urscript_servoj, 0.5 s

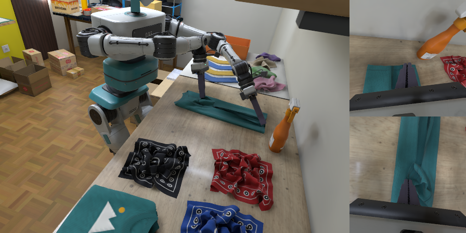R joints 98 -16 -99 82 -98 91 -93, 408 122 898, 32 -14 -94, 15 -97 19, 2. L joints 79 28 -86 74 54 -46 77, 727 108 895, 69 -23 -69, 14 -89 44, 3. Torso joints 324. Base. Camera 820 -808 1466, -42 70 -58, 82 57 9
servoj([1.7143, -0.2716, -1.7221, 1.4384, -1.7108, 1.5846, -1.6172]) # right
rq_move(251) # right
servoj([1.3827, 0.4883, -1.5073, 1.2923, 0.9369, -0.8102, 1.3408]) # left
rq_move(249) # left
set_torso([0.324])
set_base([0.000, 0.000, 0.0000])

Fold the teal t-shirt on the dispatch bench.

servoj([1.7156, -0.2784, -1.7249, 1.4299, -1.7097, 1.5886, -1.6207]) # right
rq_move(215) # right
rq_move(216) # left
set_base([0.000, 0.000, -0.0001])
